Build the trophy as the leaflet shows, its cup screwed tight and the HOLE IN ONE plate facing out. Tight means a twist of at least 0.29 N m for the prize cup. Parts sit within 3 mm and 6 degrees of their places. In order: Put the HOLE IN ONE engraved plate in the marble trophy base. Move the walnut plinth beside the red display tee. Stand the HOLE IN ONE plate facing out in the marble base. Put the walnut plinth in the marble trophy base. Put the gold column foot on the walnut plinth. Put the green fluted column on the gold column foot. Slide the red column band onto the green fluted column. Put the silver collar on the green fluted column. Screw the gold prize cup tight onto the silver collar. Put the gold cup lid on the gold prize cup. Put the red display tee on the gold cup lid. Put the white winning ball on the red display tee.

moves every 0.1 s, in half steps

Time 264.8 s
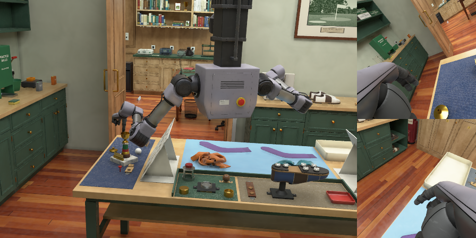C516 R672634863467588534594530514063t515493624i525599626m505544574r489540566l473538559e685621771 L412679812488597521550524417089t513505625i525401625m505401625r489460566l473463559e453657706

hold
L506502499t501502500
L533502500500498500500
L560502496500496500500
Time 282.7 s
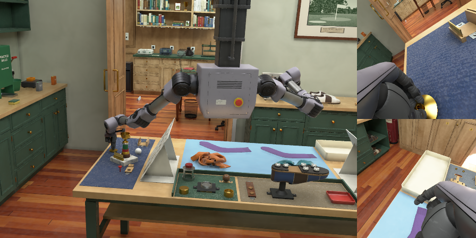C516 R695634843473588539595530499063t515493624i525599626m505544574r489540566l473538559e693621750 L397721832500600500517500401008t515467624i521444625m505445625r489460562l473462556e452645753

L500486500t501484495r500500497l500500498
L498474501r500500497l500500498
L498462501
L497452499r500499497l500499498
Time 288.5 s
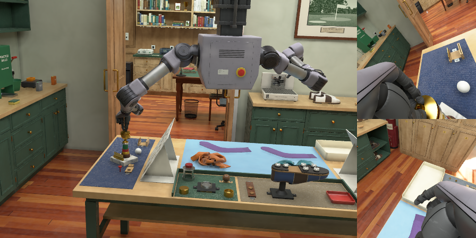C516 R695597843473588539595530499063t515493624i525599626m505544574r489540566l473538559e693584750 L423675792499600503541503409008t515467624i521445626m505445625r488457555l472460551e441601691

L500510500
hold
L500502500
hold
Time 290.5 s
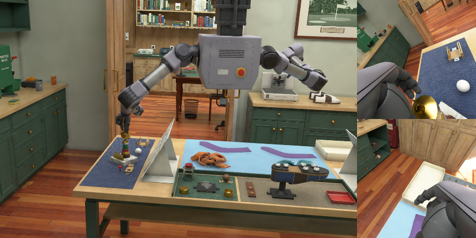C516 R695597843473588539595530499063t515493624i525599626m505544574r489540566l473538559e693584750 L423676792499600503541503409049t514486624i523422625m505422625r489460566l473462560e442603691

L500496500
L496484495
L488466488500496500500
L470470470500492500500
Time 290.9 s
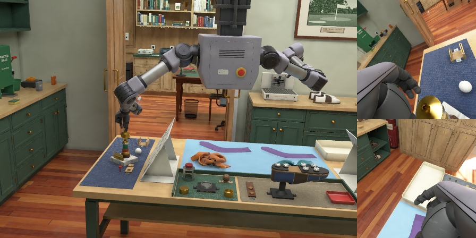C516 R695597843473588539595530499063t515493624i525599626m505544574r489540566l473538559e693584750 L421671791499600503543503410048t515485624i523422625m505422625r489460566l473462560e438596691

L449500444499484498500
L441534426499478498500
R500500500 L446554417499472498500
L466564414499470498500
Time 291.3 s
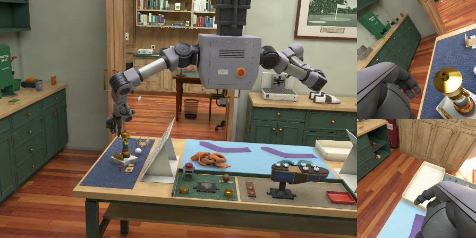C516 R695597843473588539595530499063t515493624i525599626m505544574r489540566l473538559e693584750 L410679775500600502557502418048t515485624i523422625m505422625r489460566l473462560e432585688

L493568410497470499500
L519568414498470501500
L540568417498470501500
L546572428499472498500
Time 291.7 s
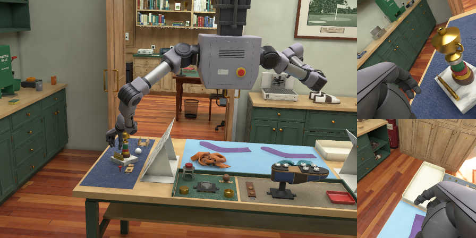C516 R695597843473588539595530499063t515493624i525599626m505544574r489540566l473538559e693584750 L415693757500600501574501432048t515485624i523422625m505422625r489460566l473462560e444596677

L541582441499474498500
L531584459498480501500
L519570480498490501500
L507548492500496500500
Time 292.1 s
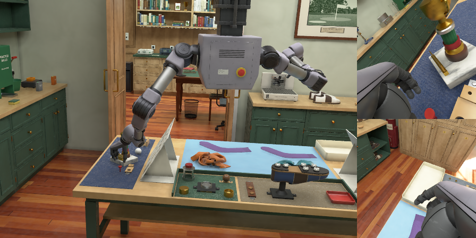C516 R695597843473588539595530499063t515493624i525599626m505544574r489540566l473538559e693584750 L420709750500600500581500442048t515485624i523422625m505422625r489460566l473462560e461611674

L501520497
hold
hold
hold
hold
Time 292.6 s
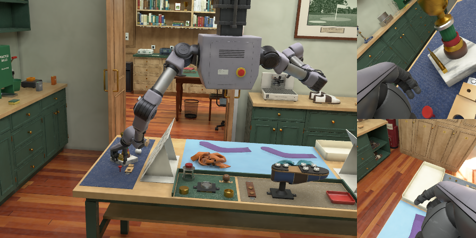C516 R695597843473588539595530499063t515493624i525599626m505544574r489540566l473538559e693584750 L420710750500600500581500442048t515485624i523422625m505422625r489460566l473462560e463613675

L498516501t500496500i500503500m500503500
L498532501t500495500i500505500m500504500
L501538502m500504500
L500532500t500496500i500504500m500504500
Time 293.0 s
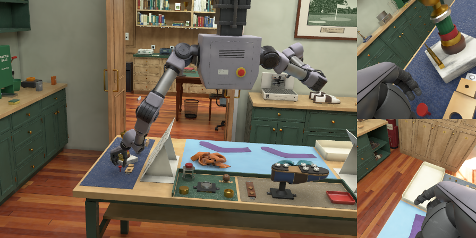C516 R695597843473588539595530499063t515493624i525599626m505544574r489540566l473538559e693584751 L420717750500600500581500442039t515481624i523427625m505426625r489460566l473462560e466616678

L500520500t500496500i500504500m500504500
Lm500504500
Lt500496500i500504500m500504500
Lt500496500i500504500m500504500
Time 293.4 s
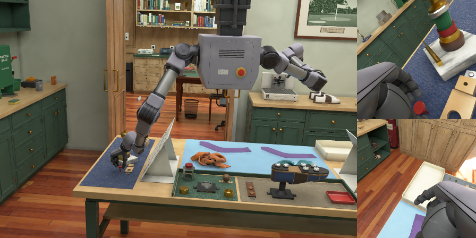C516 R695597843473588539595530499063t515493624i525599626m505544574r489540566l473538559e693584751 L420718750500600500581500442030t515476624i522431625m505431625r489460566l473462560e467618679

Lt500496500m500504500
Lt500496500i500504500m500504500
Lt500496500i500504500m500504500
Lt500496500m500504500
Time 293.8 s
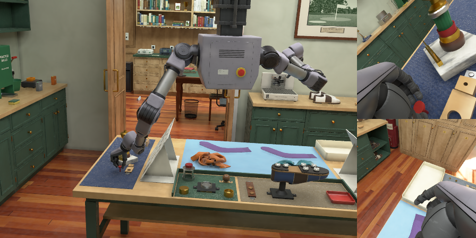C516 R695597843473588539595530499063t515493624i525599626m505544574r489540566l473538559e693584750 L420718750500600500581500442021t516472624i522436625m505436625r489460566l473462560e467618679

Lt500496500i500504500m500504500
Lt499496500i500504500m500504500
Lt499501500m500504500
Lt500497499i500500499m500501500
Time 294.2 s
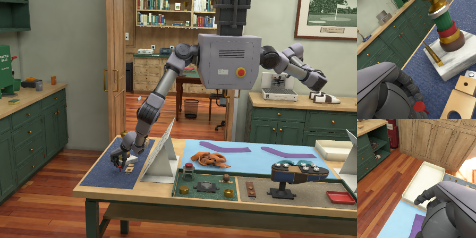C516 R695597843473588539595530499063t515493624i525599626m505544574r489540566l473538559e693584750 L420718750500600500581500442017t515471625i522439625m505439625r489460566l473462560e467618679

Lt501492498i500501499m500502499r500499499l500500499
Lt502487496i500502499m500503498r500500497l500500497
L500494500i500504499m500505498
L500486500t501490497i500505499m500506497r500500497
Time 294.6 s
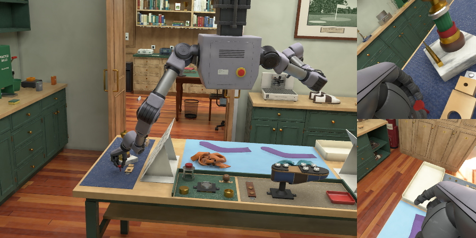C516 R695597843473588539595530499063t515493624i525599626m505544574r489540566l473538559e693584750 L420717750500600500581500442015t516468624i522438625m505438625r489460563l473462557e467618679

L497464499i500506499r500500497l500500498
L499440503l500500498
L498412510r500500497l500500498
L500392518l500500498
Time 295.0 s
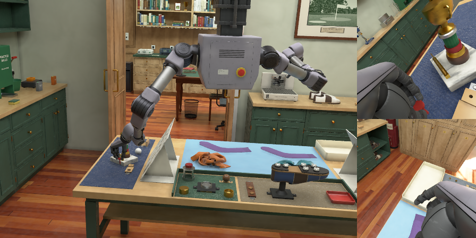C516 R695597843473588539595530499063t515493624i525599626m505544574r489540566l473538559e693584751 L420703751500600500581501442014t516468624i522438625m505439625r489460560l473462555e460609673

L500386533r500499497l500499498
L502386546
L505396562r500499498l500499498
L504404575
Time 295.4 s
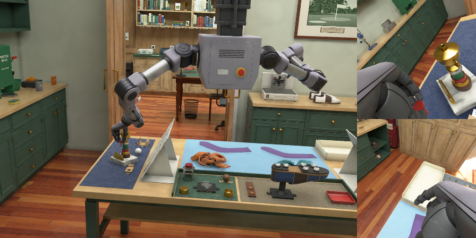C516 R695597843473588539595530499063t515493624i525599626m505544574r489540566l473538559e693584751 L421680762500600501581501442014t516468624i522438625m505439625r488459557l473461552e441589676

L504414589
L504424598r500499499l500499499
L505434604
L507446603
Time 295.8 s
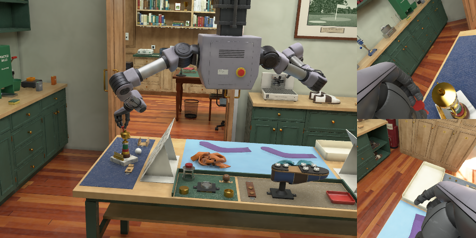C516 R695597843473588539595530499063t515493624i525599626m505544574r489540566l473538559e693584751 L421665782500600500581500442014t516468624i522438625m505439625r488458556l472460551e432585689

L506474583
L504504556
L502512528
L500506509
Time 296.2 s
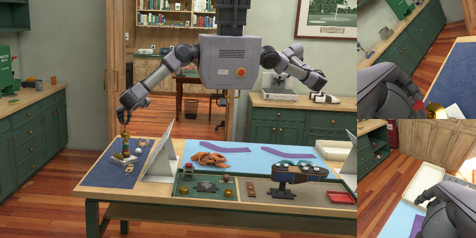C516 R695597843473588539595530499063t515493624i525599626m505544574r489540566l473538559e693584750 L422664792500600500581500442014t516468624i522438625m505439625r488458556l472460551e443606695

hold
hold
hold
L500500500
L500500500501500502500
